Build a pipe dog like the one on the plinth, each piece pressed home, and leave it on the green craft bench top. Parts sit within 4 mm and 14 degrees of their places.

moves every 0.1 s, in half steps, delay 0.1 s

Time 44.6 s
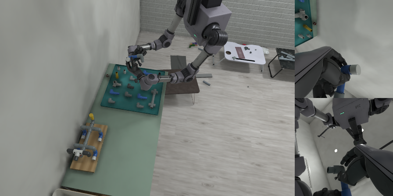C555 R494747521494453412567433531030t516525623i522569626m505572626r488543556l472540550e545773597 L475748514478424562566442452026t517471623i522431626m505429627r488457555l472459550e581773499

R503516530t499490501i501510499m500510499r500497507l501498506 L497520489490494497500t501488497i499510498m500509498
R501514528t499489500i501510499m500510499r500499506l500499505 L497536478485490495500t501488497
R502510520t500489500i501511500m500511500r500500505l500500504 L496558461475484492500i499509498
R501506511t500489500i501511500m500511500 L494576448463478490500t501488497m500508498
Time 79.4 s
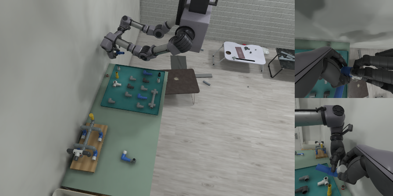C555 R441783588507576435423463448020t515527624i522563625m505562625r488543556l472540550e532758610 L441792579565551557558419507027t515476624i522434625m505433625r488458556l472460552e504750532

R501504496t507548474i498474488m500477487 L499496504t507453476i498526489m500524488r500499501
R500508494t508550471i498473487m500476486 L500492506t508451474i498527488m500526487r500499500
R501512491t508550471i498472487m500474486 L499488511t508451473i498529488m500528486
R502516489r500500499 L498484513t508452474m500529485l500499499
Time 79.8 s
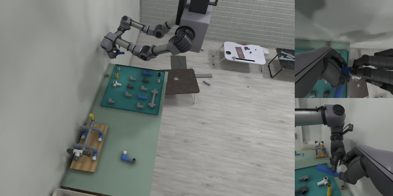C555 R441784587506576435423462449019t514529624i522562625m505562625r488543557l472540551e532758610 L441792579565551556558419507025t514474623i522434625m505433625r488457557l472460552e504750532

R504520486i498471486m500473485l500500499 L499480515i498530487
R505522484t508550470i498472487 L499480517t508453474m500530485
R505522484 L498480518
hold
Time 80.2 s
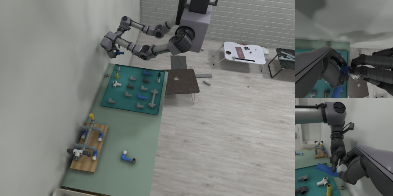C555 R441784587506576435423462449018t515529624i522563625m505562625r488543556l472540551e532758609 L441791580565552556558419508024t512470623i522433626m505429627r488457556l472459551e504749533

L499482515
hold
L499484515504502501500
hold
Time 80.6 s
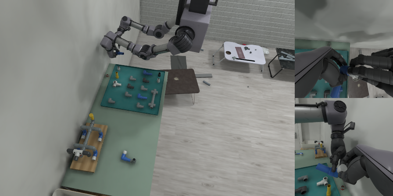C555 R441784587506576436423462449018t515530624i522563625m505562625r488543556l472540550e532758609 L441791580565552556558419509024t510468622i522432626m505426627r488457556l472459551e504749533

hold
R507518489 L499486511
R506514492 L501488508
R505508496 L499494504
R504502501 L500502500
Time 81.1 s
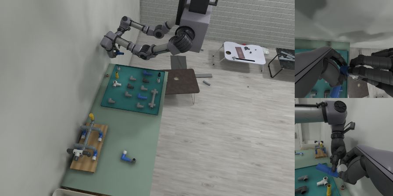C555 R441784587506576436423463449018t515530624i522563626m505563625r488543556l472540550e532758609 L441791580565552556558419508024t510469622i522433626m505427627r488457556l472459551e504749533

R503500503 L499504496
R503498503 L501506496
L499504496i498529487m500531484
hold
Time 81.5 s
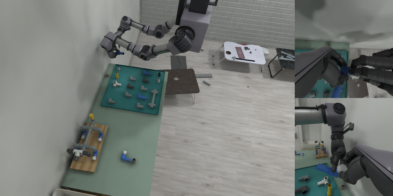C555 R441784587507576435423463449018t514530624i522563626m505563626r488543556l472540550e532758610 L441792580565551556558419507024t511471623i522434626m505430627r488457556l472459551e504750532

R499496503
L499502496i498527489m500529486
Rt506539481i498478491m500479489 Lt509456476i498526489m500527487
R501498502t502515496i499492498m500492497 Lt507462482i498522492m500524490r500500499
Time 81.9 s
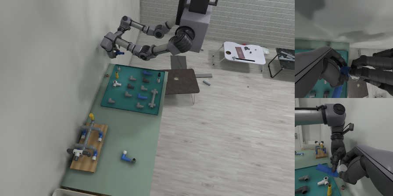C555 R441784587506576435423463449018t514530624i522563626m505563626r488543556l472540550e532758610 L441792580565551557558419507024t511472623i522435626m505430627r488457556l472459551e504750532

Rt500499500i500501500m500500501 L499502498t505469487i499518494m500520492
R500500500m500501500 L499500498t504473490i499515495m500517493
Ri500501500m500501500 L500498500t504476492i499513496m500515494
R499496504t500500499m500501499 Lt504478493i499512496m500514495
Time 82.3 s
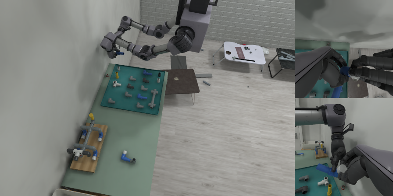C555 R441784587507576435423463448023t514527624i522566626m505565626r488543556l472540550e532758610 L441792580565551556558419507025t511473623i522435626m505430627r488457555l472459551e504750532

R499492511t500498499i500502499m500503499 Lt503480494i499511497m500513496
R498490520502502499500t500495499i501506499m500506499r500499503l500499502 Lt503481494i499510497
R500494532504504499500t501492500i501509499m500509500r500498506l501498505 L500498500m500512496
R503506547510508499500t501491501i501513499m500510500r500497507l501498506 Lt502482495i499509497m500511496
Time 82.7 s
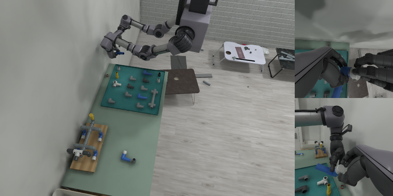C555 R441782590506576436422463449030t514524623i523570625m505569625r488542557l472540551e532758611 L441792580565551556558419507026t511473623i522435626m505430627r488457555l472459551e504750532

R507524559516514497500t501491501i501511500m500510500r500499506l501498506
R513552569522518497500t500491501i501509500m500510500r500500504l500499504
R522576577528522495500t500491500i501506500m500509500r500500503l500500503 Lt503483495i500508498m500511497
R529586579532522495500i500503500
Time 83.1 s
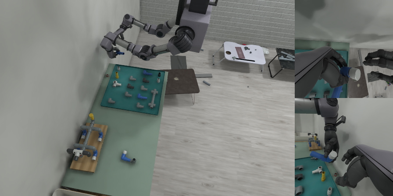C555 R443790604502584446416472453054t515513624i524583625m505581625r489540564l473537558e536760615 L441791580565551556558419507026t510474623i522435625m505430626r488457555l472459551e504750532

R537594578535522497500
R546598573537520496500
R555598562537518496500
R562596546537516496500
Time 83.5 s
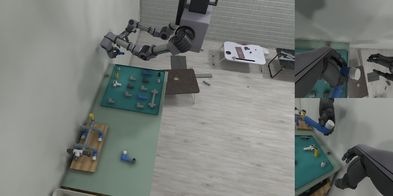C555 R451811621498595469409485462062t515508624i524585625m505586625r489540566l473538559e546767616 L441791580565551556558419507026t510474623i522435625m505430627r488457555l472459551e504750532

R569594534536514494500
R563576519532510495500
R556562510526506495500 Lt502483496m500511497
R540540505518504498500
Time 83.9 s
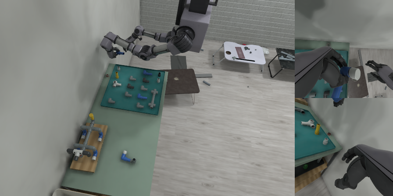C555 R465829629499600493405497468062t515508624i524585625m505586625r489540566l473538559e559774611 L441791580565551556558419507026t510474623i522435625m505430627r488457555l472459551e504750532

R525524504512502498500
R511510501
L498500501
R500500500
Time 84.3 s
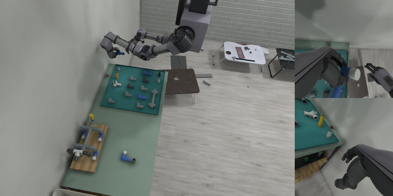C555 R470834630500600500405500469062t515508624i524585625m505586625r489540566l473538559e565777607 L441791580565551556558419507026t510474623i522435625m505430627r488457555l472459551e504750532

hold
Lt502483495 B499501501
B496505509
B489511524
Li500507498 B480518540
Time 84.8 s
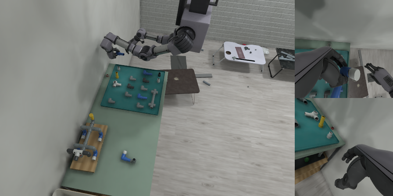C555 R469833627500600500406500467062t515508624i524585625m505586625r489540566l473538559e565777606 L441791576564551558558419508026t509473623i522435625m505430627r488457555l472459551e504749530

B473524554
B468529563
B466530568
B465531569
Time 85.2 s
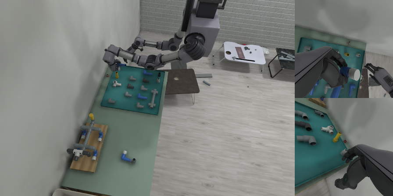C555 R466833588500600500414500450062t515508624i524585625m505586625r489540566l473538559e564776585 L448791532551551569555419519026t509473623i522435625m505429627r488457555l472459551e520749499

B468528563
B473524554
B480518540
B488511524
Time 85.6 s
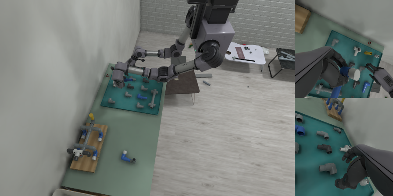C555 R470834556500600500422500437062t515508624i524585625m505586625r489540566l473538559e566777571 L461792499540551576552419527026t509473623i522435625m505429627r488457555l472459551e534750480

hold
hold
Lt504483495
hold
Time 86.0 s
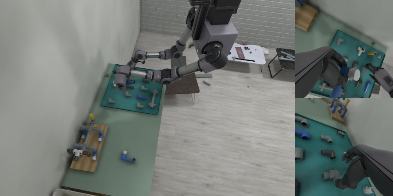C555 R471834552500600500424500435062t515508624i524585625m505586625r489540566l473538559e568777566 L463791495538551577551419528026t509473623i522435625m505429627r488457555l472459551e540750474

hold
hold
hold
R500508500t500505500i500497500m500497500
R500516500t500507500i499494500m500495500 Lt503481494i500508498
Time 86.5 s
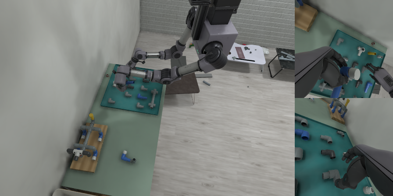C555 R471834552500600500424500435062t515508624i524585625m505586625r489540566l473538559e567777567 L463791495539551577551419528026t509473623i522434625m505429627r488457555l472459551e539749474

R500530500500498500500m500495500
R500540500t500505500i500495500m500495500
R500544500t500504500i500495500m500495500
R500544500i500495500m500495500
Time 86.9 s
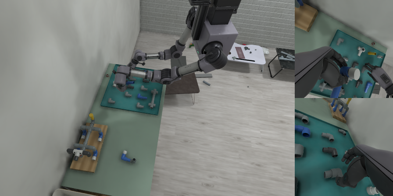C555 R471840552500600500424500434050t515515624i523579625m505580625r489540566l473538559e566776567 L463791494539551577551419528026t509473623i522434626m505429627r488457555l472459551e539749474

R500534502t500503500i500496500m500495500
R500520502t500503500i500496500m500495500
R500510500t500504500i500496500m500495500
Rt500504500i500496500m500495500
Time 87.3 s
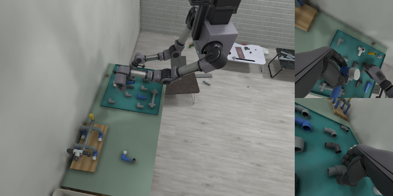C555 R471847552500600500424500435040t515518624i523574625m505574625r489540566l473538559e564776567 L463791494539551577551419528026t509473623i522434626m505429627r488457555l472459551e539749474

Rt500504500i500496500m500495500
Rt500504500i500496500m500495500
Rt500501500i500496500m500498500 L500500504502500500500
Rt500499500i500496500m500500499 L500500508506498500500
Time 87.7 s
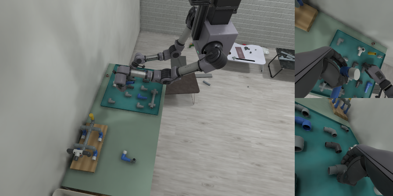C555 R471847552500600500424500435032t515522624i522569625m505569626r489540566l473538559e564776567 L463791494539551577551419528026t509473623i522434626m505429627r488457555l472459551e539749474

Ri500496500 L499500516514498501500
R500498500i500496500 L497498524520496503500
R500492500t500508499i500499500m500496500 L496494530528494504500
R500482500t501514498i500498499m500494499r500500497l500500497 L496490536532494502500
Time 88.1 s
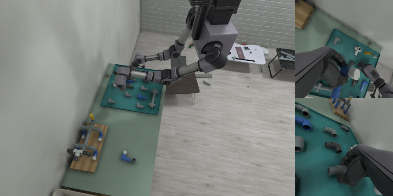C555 R471847552500600500424500435032t515520624i522565625m505569625r489540566l473538559e564776567 L463791498537544582552417522026t509473623i522434626m505429627r488457555l472459551e540751474

R500462500t501511498i500499499m500495499 L496488536534494502500
R498444498500498500500t501510498i500497499m500494498r500500497 L494484536534492502500
R503436488496492500500t501511497i500495498m500492497r500500497l500500498 L496480530534492500500
R508436472490486501500t500513497i500494498m500491497l500500498 L496478528534492500500t505481495m500512496
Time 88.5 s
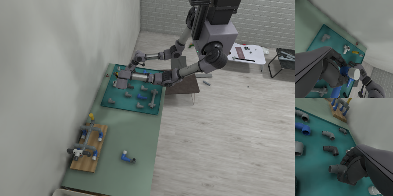C555 R471840552500600500425500434028t516524624i522565625m505569626r489540563l473538557e566776567 L462788506532524592552415504026t509473623i522434626m505429627r488457555l472459551e542753472

R513450453484474503500t500515496i500493498m500490496r500500497l500500498 L497476524534492500500
R518464433478464505500t501517495m500490496r500501497l500500498 L497474524534492500500
R521474421469458508500t501518495i499493498m500489496l500501498 L495472520534492500500
R523474413463454514500r500501498l500501498 L495468516534492498500
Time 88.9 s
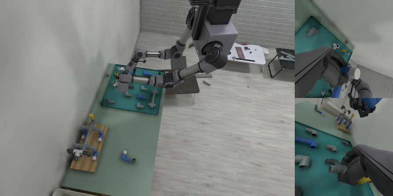C555 R474829542499599489438491422027t515524624i522564624m505568625r489540559l473538554e567776566 L461782512527500596553416485026t510473623i522434626m505429627r488457555l472459551e544755470

R523468413461454518500r500501498l500501498 L497468512534490496500
R523460415461456522500 L497466510534490496500
R523454421458460525500 L498464506532492496500
R523448427456464529500r500501499l500501499 L496462502532492496500
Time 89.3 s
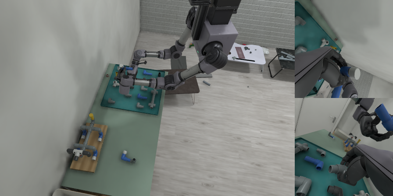C555 R479820520494591458473458413026t515525624i522564624m505568625r488542557l473539552e565776565 L459772515519472594553422466026t510473623i522434626m505429627r488457555l472459551e547758467

R520438433454468531500 L496462500534492496500
R520432441456472533500 L496464496532492496500
R519424447454474535500 L497462492534492494500
R519422453452478535500 L497460490534492494500
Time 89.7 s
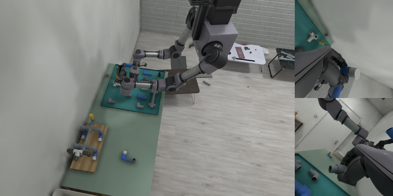C555 R484805505487570430506430429026t515525624i522564624m505568625r488542556l472540551e564775565 L458763514513449585553431451026t510473623i522434626m505429627r488457555l472459551e549760465

R516418463450484537500 L497462486534492494500
R514418471450488537500 L497464482532494494500
R513414479450492537500 L501466480530494494500
R513410485450496537500 L503468480528494494500
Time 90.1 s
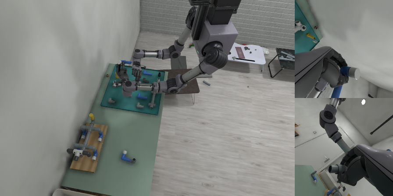C555 R487789497482541411531416455026t515525624i522564624m505568625r488542556l472540551e562775565 L458755511507431573553441439026t510473623i522434626m505429627r488457555l472459551e551762464

R512410495450500535500 L511474481520496495500t503481494i500508498
R510410503448504535500 L519482483514498497500
R507412512448506533500 L521490489
R507416518448510531500 L518496495
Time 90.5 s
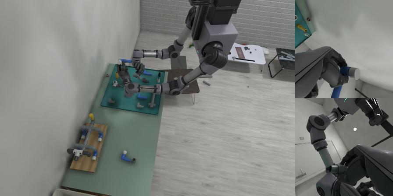C555 R490765496476494403557418491026t515525624i522564624m505568625r488542556l472540551e560774565 L460749506502420560553450432026t510473623i522434626m505429627r488457555l472459551e557766463

R505426522452512527500 L510496497
R505436522459512521500
R501458518471508514500 L500500500502500500500
R501474512481506509500
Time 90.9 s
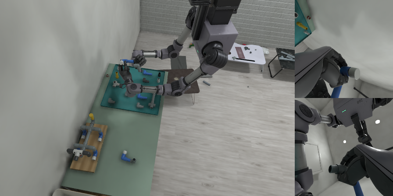C555 R491749501472459413571430510026t515525624i522564624m505568625r488542556l472540551e559773564 L462748506502420560553450432026t510473623i522434626m505429627r488457555l472459551e559767462

R500488506 L500500500500500500500
hold
R500500500498500500500
hold
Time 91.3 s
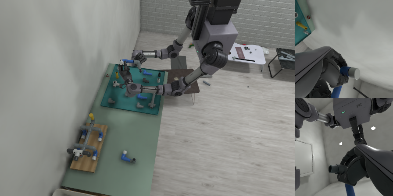C555 R491746502472454416573433513026t515525624i522564624m505568625r488542556l472540551e559773564 L462748506501420560553450432026t510473623i522434626m505429627r488457555l472459551e559767462

R500500500
hold
L504502498502498494500
L508506495505496488500
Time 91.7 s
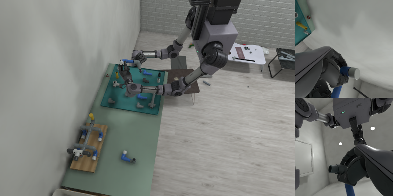C555 R490746502472453416573433513026t515525624i522564624m505568625r488542556l472540551e559773564 L462748505500419559553450432026t510473623i522434626m505429627r488457555l472459551e560768463

L515510491507496484500
L519510489507496482500
L523504489505498486500
Rt501517496i500494499m500488495r500501500 L522498493502498494500
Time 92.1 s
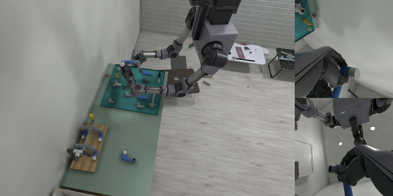C555 R491746502472453416573433513026t515525624i522564624m505568625r488542556l472540551e559773564 L465750503490418556549447431026t510473623i522434626m505429627r488457555l472459551e565771463

L516496495
L510496499502500500500
L506498498
hold
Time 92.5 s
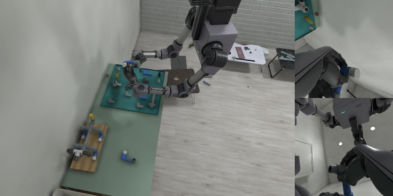C555 R491746502472453416573433513026t515524624i522564625m505568625r488543556l472540551e559773564 L468749503488417555549447431026t510472623i522434626m505429627r488457555l472459551e570773463

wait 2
R496500500t503530489i499487495m500482492r500499501 L504498500t504468487i499516495m500519493r500500501l500501501
R494500502t505546477i498478491m500474487 L506498500t508454475i498525491m500528488
R492502501t506547475i498476490m500472486 L508498499t508453472i498527489m500530486
R490502501t506547475i498474489m500470484 L508496499
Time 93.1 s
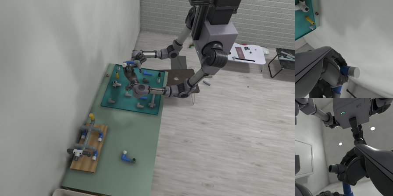C555 R490746502472453416573433513024t515527623i522565625m505569625r488542557l472540551e559773564 L469749502488417555549447431024t510470622i522433626m505428628r488457556l472460552e571774463

Rr500501499 Li498529489m500532485l500499499
Ri498472488 L508498500t509457474m500534484
hold
Lt509458475i497531488m500535483
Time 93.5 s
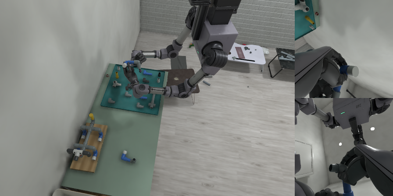C555 R490746502473453416573433514024t515528623i522565625m505569625r488543556l472540551e558773564 L469749502488417555549447431024t510467621i522431626m505426628r488457556l472459551e572774463

hold
L506498502
L506498502498502502500
L506498500494504504500
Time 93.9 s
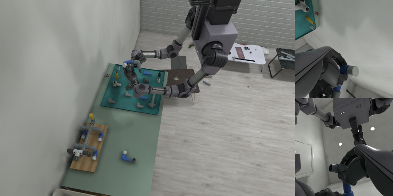C555 R490746502473453416573433514024t515528623i522565625m505569625r488543556l472540551e558773564 L469749502488417555549447431024t510467621i522431626m505426628r488457556l472459551e571774463

L506498498490504503500
L506498498490502503500
L506498498496502502500
hold
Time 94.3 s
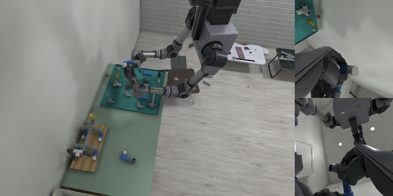C555 R490746502473453416573433514024t515528623i522565625m505569625r488543556l472540551e558773564 L469749502489420560549443433024t510467621i522431626m505426628r488457556l472459551e571774463

Rt505545476m500468483
L508498500
R490502501 L510498501
R488502501 L512496501498502502500
R482504503t506546473i498473488m500471486 L516494499t511459476i497533486m500535482
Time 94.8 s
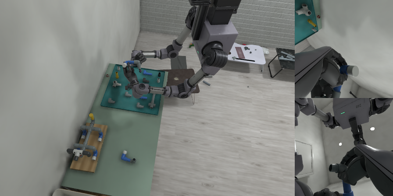C555 R490746502473453416573433514024t515529623i522566625m505570625r488543556l472540551e558773564 L469749502489420560548443433024t510467621i522431626m505426628r488457556l472459551e571774462

R478504503 L520494499498504504500
R478504505 L522496499
R480504505t505540475i497467487m500466484 L520494497498504502500
R484506505502502496500
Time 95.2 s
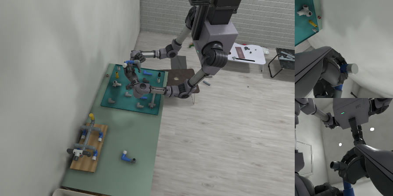C555 R489746502473452416574434514023t517536621i523573626m505576627r488543556l472540551e556772564 L471749502489421561549443434024t513464621i523427627m505424629r488457556l472459551e572774463

R484506505t504537477
hold
hold
R490506505 L510494499
